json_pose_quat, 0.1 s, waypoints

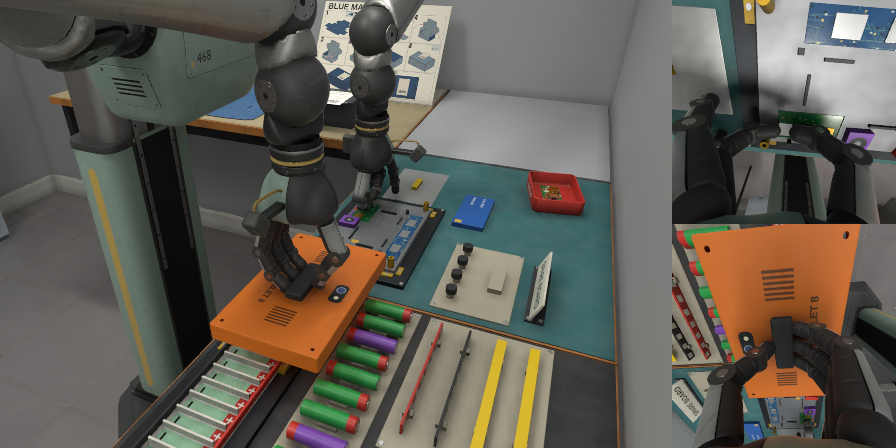R 415 -266 95, 1 1 -100, -100 0 -1, 18, tips 0 -19 145, 23 17 146, 0 17 146, -23 17 146. L 372 77 18, -1 5 -100, 0 -100 -5, 8, tips 0 15 129, 23 -78 145, 0 -11 130, -23 -77 145. Base. Camera 669 -722 467, -36 79 -50, 91 41 -1
{"right": {"position": [0.415, -0.266, 0.095], "rotation": [0.007, -0.707, 0.707, -0.001], "gripper": 0.018, "thumb": [0.000, -0.019, 0.145], "index": [0.023, 0.017, 0.146], "middle": [0.000, 0.017, 0.146], "ring": [-0.023, 0.017, 0.146]}, "left": {"position": [0.372, 0.077, 0.018], "rotation": [0.026, -1.000, 0.001, 0.006], "gripper": 0.008, "thumb": [0.000, 0.015, 0.129], "index": [0.023, -0.078, 0.145], "middle": [0.000, -0.011, 0.130], "ring": [-0.023, -0.077, 0.145]}, "base": [0.000, 0.000, 0.000]}

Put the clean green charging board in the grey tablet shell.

{"right": {"position": [0.414, -0.266, 0.095], "rotation": [0.009, -0.707, 0.708, 0.002], "gripper": 0.004, "thumb": [0.000, 0.000, 0.137], "index": [0.023, 0.006, 0.142], "middle": [0.000, 0.007, 0.143], "ring": [-0.023, 0.005, 0.141]}, "left": {"position": [0.375, 0.076, 0.017], "rotation": [0.028, -1.000, 0.002, 0.008], "gripper": 0.000, "thumb": [0.000, 0.006, 0.124], "middle": [0.000, 0.001, 0.123]}, "base": [-0.001, 0.000, 0.000]}
